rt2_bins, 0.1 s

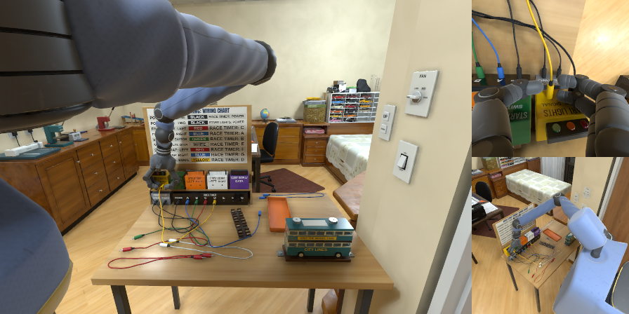R 814 -112 109, 9 20 -98, 4 98 20, 22, tips 0 -23 159, 15 21 160, -15 21 160. Base. Camera -122 -425 556, 95 -4 -31, -5 -100 -2

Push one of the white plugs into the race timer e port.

0 123 127 135 128 128 128 219 128 128 128 128 128 128 128 128 128 128 128 128
